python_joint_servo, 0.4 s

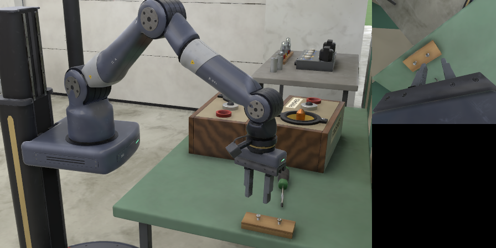R joints 22 59 57 0 64 -88, 605 -218 74, -1 0 -100, -92 40 1, 38. Torso joints 465. Base. Camera 673 -1136 575, -24 91 -33, 97 26 0
arm.servo_j([0.381, 1.036, 0.988, 0.001, 1.123, -1.543])
arm.gripper.move(0.038)
torso.move(0.465)
base.move(0.000, 0.000, 0.000)

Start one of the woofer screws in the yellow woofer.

arm.servo_j([0.413, 1.102, 0.925, 0.003, 1.118, -1.652])
